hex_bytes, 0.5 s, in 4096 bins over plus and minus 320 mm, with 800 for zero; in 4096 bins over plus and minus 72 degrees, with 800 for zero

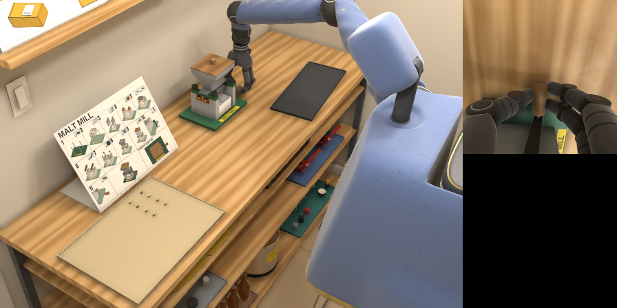R 39 1253 2010, -3 100 -4, 84 0 -55, 16, tips 0 -20 175, 15 19 177, -15 18 177. Base. Camera 1297, 0 63 78, 100 -1 0

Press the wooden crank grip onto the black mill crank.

7C97D3804800800800FCD800800800800800800800800800800800800
